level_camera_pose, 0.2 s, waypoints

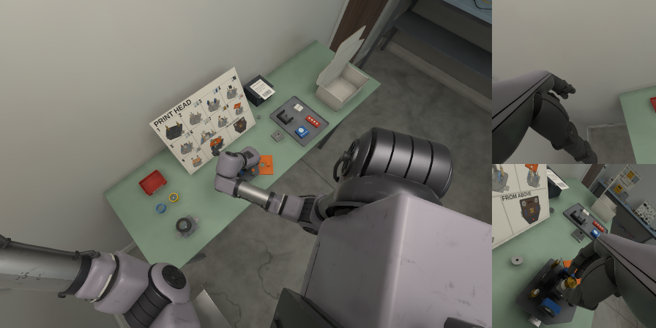R 2 818 341, 0 100 -1, 67 1 74, 25, tips 14 26 124, 22 65 125, 5 67 126, -12 41 59, -28 40 52. L -465 415 -7, 0 100 0, 92 0 -40, 96, tips 15 12 123, 26 -105 124, 5 -106 125, -16 -106 122, -40 -102 103. Base. Head -66 68. Camera 1764, 0 93 38, 100 0 0
R500705335500600499567501574025t500500500i500500500m500500500r500500500l500500500 L384604248500600500592500460096t500500500i500500500m500500500r500500500l500500500 B500500500 E500500

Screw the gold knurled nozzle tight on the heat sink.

R500705335500600499528501596028t501499500i500502500m500502500r500499506l500499504
